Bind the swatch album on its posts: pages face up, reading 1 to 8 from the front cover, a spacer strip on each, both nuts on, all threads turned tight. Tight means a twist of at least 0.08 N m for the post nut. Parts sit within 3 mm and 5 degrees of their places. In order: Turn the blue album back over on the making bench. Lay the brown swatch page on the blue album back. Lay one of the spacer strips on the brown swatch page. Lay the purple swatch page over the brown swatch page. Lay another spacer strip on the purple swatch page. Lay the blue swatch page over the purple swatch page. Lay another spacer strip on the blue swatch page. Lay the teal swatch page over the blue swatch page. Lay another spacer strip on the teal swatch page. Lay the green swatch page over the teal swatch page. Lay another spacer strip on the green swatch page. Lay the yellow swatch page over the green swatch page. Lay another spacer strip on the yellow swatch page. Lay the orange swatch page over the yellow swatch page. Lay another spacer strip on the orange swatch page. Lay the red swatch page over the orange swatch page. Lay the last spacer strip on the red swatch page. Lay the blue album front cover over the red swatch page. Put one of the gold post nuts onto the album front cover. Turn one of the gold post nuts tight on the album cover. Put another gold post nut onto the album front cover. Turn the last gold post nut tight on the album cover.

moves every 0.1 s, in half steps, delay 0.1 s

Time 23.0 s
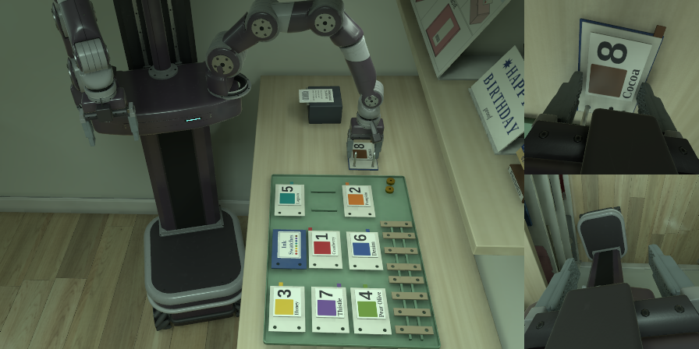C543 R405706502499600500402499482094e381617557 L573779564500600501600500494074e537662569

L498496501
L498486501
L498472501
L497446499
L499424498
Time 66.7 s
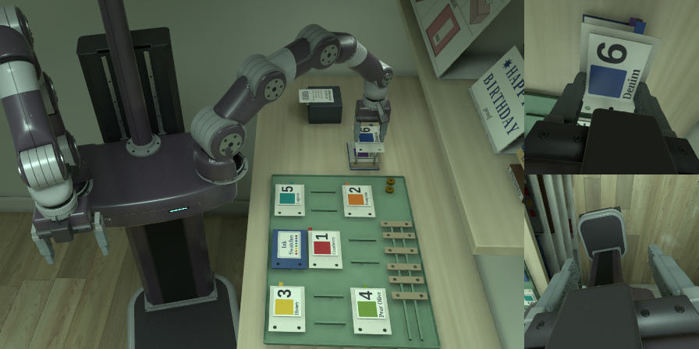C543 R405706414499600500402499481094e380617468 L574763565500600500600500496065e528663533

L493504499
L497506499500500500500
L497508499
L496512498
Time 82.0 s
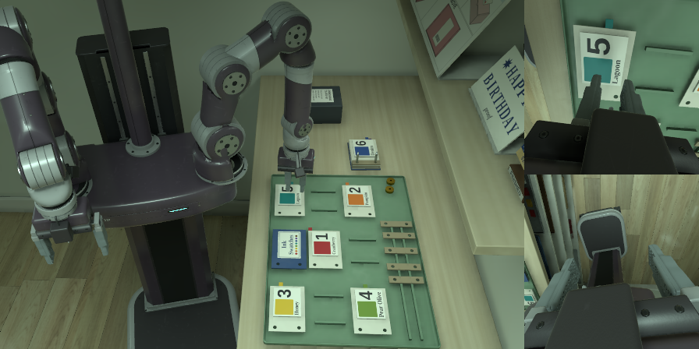C543 R405706414499600500402499481094e380617469 L516768516500600500600500492028e508641511

L489504493498494501500e483508491
Le496502498
hold
hold
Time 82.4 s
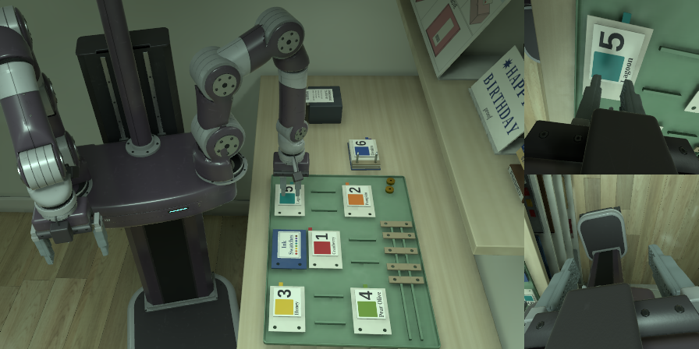C543 R405706414499600500402499481094e380617468 L514768515500600500600500495028e506642510

hold
hold
L498508501500500500540
L496518505500500500540
L496522505502500499528
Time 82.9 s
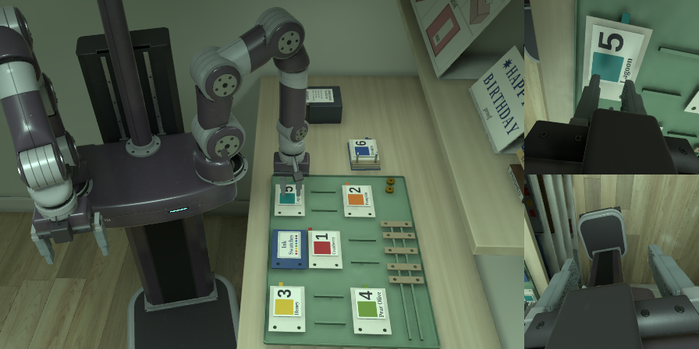C543 R405706414499600500402499481094e380617468 L514770515500600500600500495061e506644511

L498524504
L498524501
L497520499
L497514499
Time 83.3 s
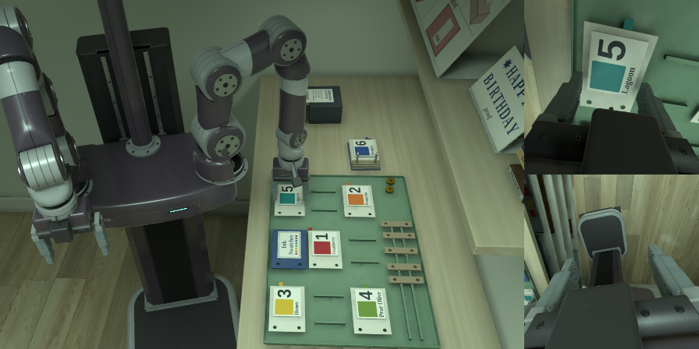C543 R405706414499600500402499481094e380617468 L514775516500600500600500495074e507648512

L499510498
L500504500
hold
hold
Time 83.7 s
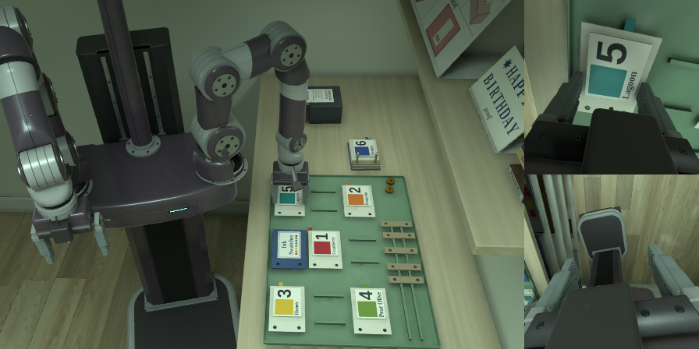C543 R405706414499600500402499481094e380617468 L514777516500600500600500495074e507651511

hold
L497498499500500500489
hold
hold
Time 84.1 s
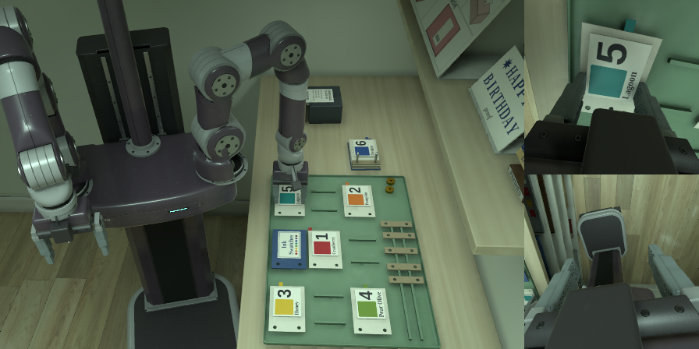C543 R405706414499600500402499481094e380617468 L514777516500600500600500495065e507651511

hold
L500494500500500500497
L500482500
L506458506
Re499500498 L516428516e499432507
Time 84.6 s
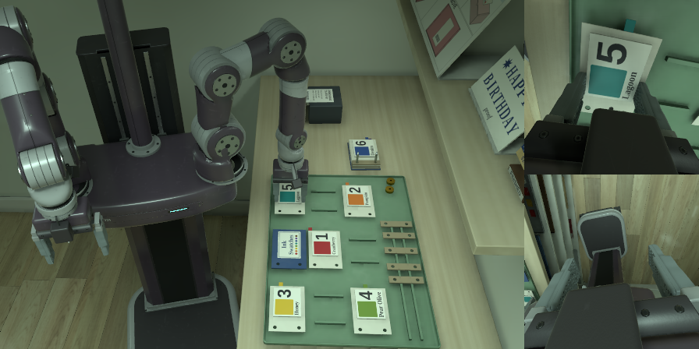C543 R405706414499600500402499481094e380617468 L514774516500600500600500495065e507649511

Re500502500 L536424535e502432515
L560442558500500500500e502458520
L580468576e509492527
L592486585500498500500e524518535
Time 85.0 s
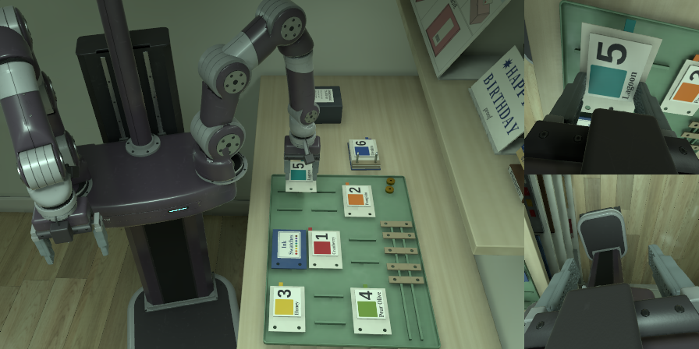C543 R405706414500600500402500481094e380616468 L527760528500600500600500495065e508637516

L594496589e536532539
L594498589e539538540
L595498591e542544541
L595498591e542550541
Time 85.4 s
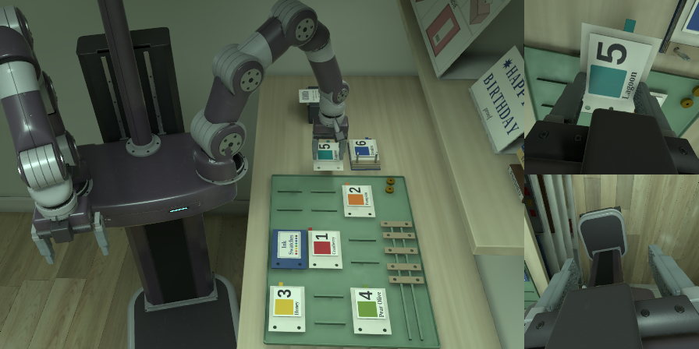C543 R405706414499600500402500481094e380617469 L545760545499600499600501496065e513642523

L589500583e541554539
L578500573501498497500
L559502554
L533510530
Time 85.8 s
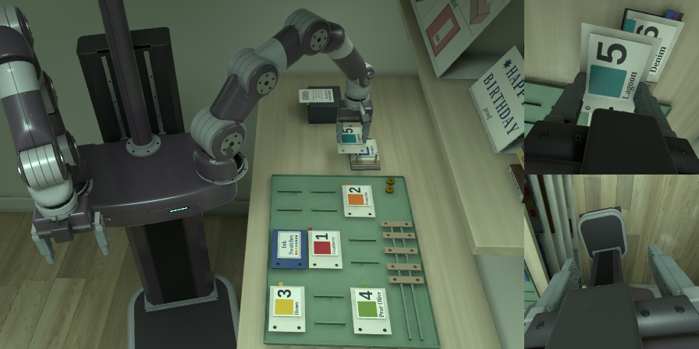C543 R405706414499600500402499481094e380617469 L564760564499600499600500497065e523656533

L514510513503500498500
L504504502
hold
hold
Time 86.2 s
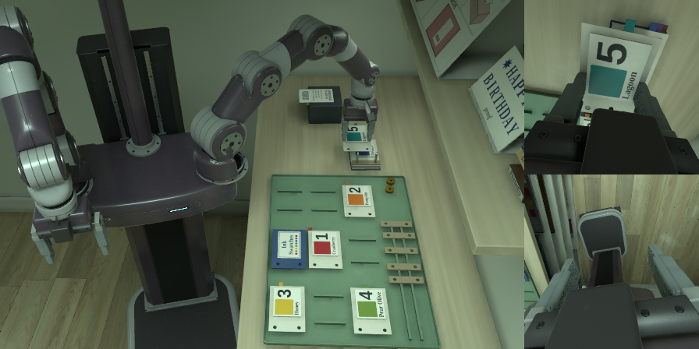C543 R405706414499600500402499481094e380617469 L566762566500600500600500497065e524658533

hold
L513500499
L527502499
L530504497
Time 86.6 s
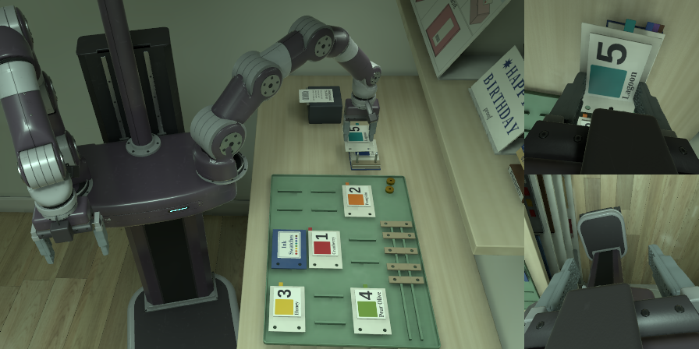C543 R405706414499600500402499481094e380617469 L569762566500600500600500497065e526660533

L528502496501500502500
L517502497
L506504499500500500500
L500506500
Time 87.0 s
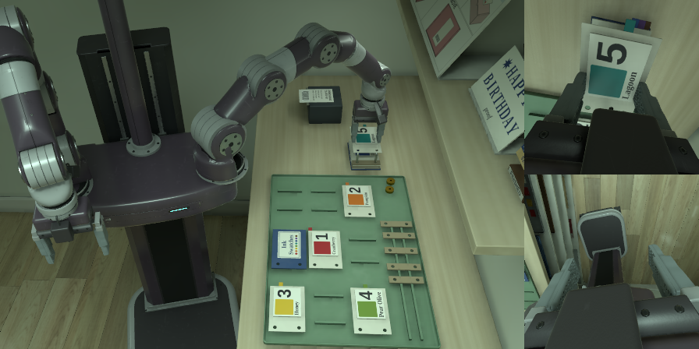C543 R405706414499600500402499481094e380617469 L573763565499600500600501497065e529664533

L499508498
L499512498
L499516498
L497522499
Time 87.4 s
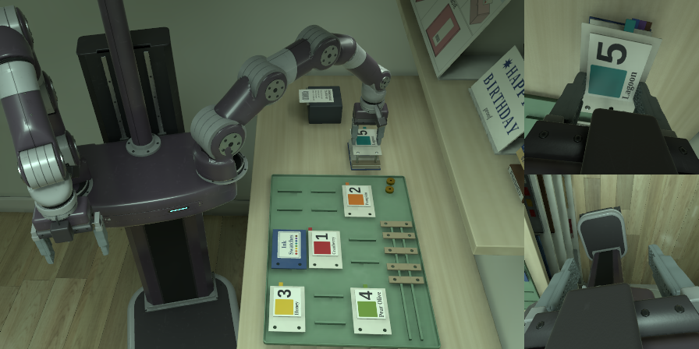C543 R405706414499600500402499481094e380617469 L573766565499600500600501497065e529665533

L497528499
L499530498
L499526498
L499520498
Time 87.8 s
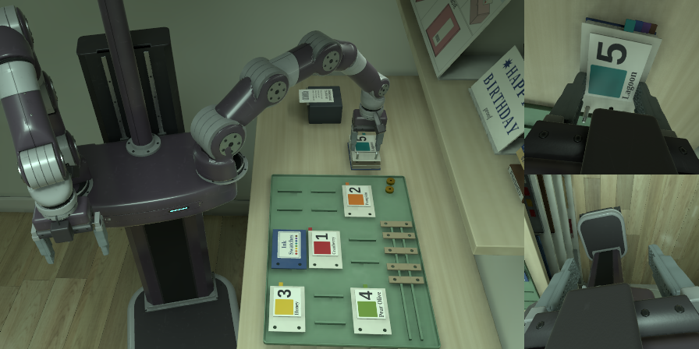C543 R405706414499600500402499481094e380617469 L573773565499600500600501497065e531671534

L499510498
hold
hold
hold
L497498499498500501509
